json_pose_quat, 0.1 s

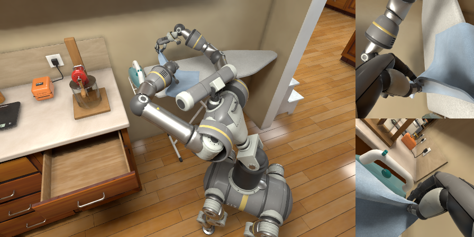R 797 -433 1054, 28 3 -96, 79 56 25, 2, tips 12 33 104, 19 47 106, 3 47 106, -11 41 102, -23 42 92. L 629 -249 1042, 56 -31 -77, 25 95 -20, 0, tips 11 -36 105, 13 -50 105, 6 -38 52, -9 -36 47, -18 -35 42. Camera 137 764 1768, 28 -65 -71, -92 -40 0
{"right": {"position": [0.797, -0.433, 1.054], "rotation": [0.118, 0.463, 0.875, 0.083], "gripper": 0.002, "thumb": [0.012, 0.033, 0.104], "index": [0.019, 0.047, 0.106], "middle": [0.003, 0.047, 0.106], "ring": [-0.011, 0.041, 0.102], "little": [-0.023, 0.042, 0.092]}, "left": {"position": [0.629, -0.249, 1.042], "rotation": [0.311, 0.088, 0.936, -0.138], "gripper": 0.000, "thumb": [0.011, -0.036, 0.105], "index": [0.013, -0.050, 0.105], "middle": [0.006, -0.038, 0.052], "ring": [-0.009, -0.036, 0.047], "little": [-0.018, -0.035, 0.042]}}

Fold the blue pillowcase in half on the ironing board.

{"right": {"gripper": 0.000, "thumb": [0.014, 0.049, 0.098], "index": [0.017, 0.036, 0.101], "middle": [0.004, 0.041, 0.103], "ring": [-0.011, 0.042, 0.102], "little": [-0.023, 0.043, 0.092]}, "left": {"thumb": [0.015, -0.059, 0.094], "index": [0.017, -0.029, 0.096], "ring": [-0.009, -0.036, 0.046], "little": [-0.018, -0.034, 0.043]}}
